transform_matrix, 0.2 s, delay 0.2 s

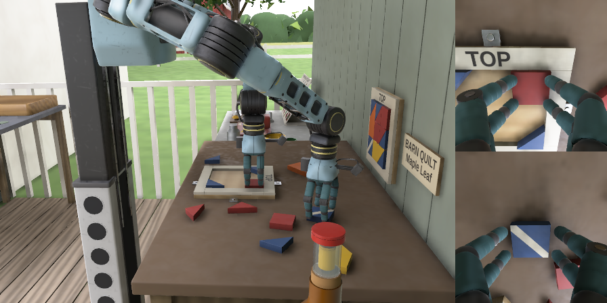R 516 -219 28, 0 0 -100, -40 -91 0, 59, tips 18 -38 131, 19 37 131, -19 37 131, -19 -37 131. L 352 -49 41, 0 0 -100, -1 -100 0, 34, tips 19 25 130, 19 -26 130, -19 -25 131, -19 25 130. Base. Camera 365 -1114 446, -8 95 -29, 100 7 -3
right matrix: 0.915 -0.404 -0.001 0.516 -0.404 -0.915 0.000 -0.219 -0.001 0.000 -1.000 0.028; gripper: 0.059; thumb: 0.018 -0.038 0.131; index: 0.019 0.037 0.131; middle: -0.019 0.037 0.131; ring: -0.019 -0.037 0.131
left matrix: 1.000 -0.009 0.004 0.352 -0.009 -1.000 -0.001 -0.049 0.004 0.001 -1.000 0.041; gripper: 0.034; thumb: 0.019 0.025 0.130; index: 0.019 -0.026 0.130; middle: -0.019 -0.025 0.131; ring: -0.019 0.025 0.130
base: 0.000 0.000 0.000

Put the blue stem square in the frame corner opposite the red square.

right matrix: 0.915 -0.403 0.000 0.516 -0.403 -0.915 -0.001 -0.218 0.000 0.001 -1.000 0.025; gripper: 0.051; thumb: 0.018 -0.033 0.131; index: 0.019 0.032 0.131; middle: -0.019 0.032 0.131; ring: -0.019 -0.032 0.131
left matrix: 1.000 -0.009 0.004 0.352 -0.009 -1.000 -0.001 -0.049 0.004 0.001 -1.000 0.040; gripper: 0.020; thumb: 0.019 0.019 0.128; index: 0.019 -0.014 0.127; middle: -0.019 -0.014 0.127; ring: -0.019 0.014 0.127
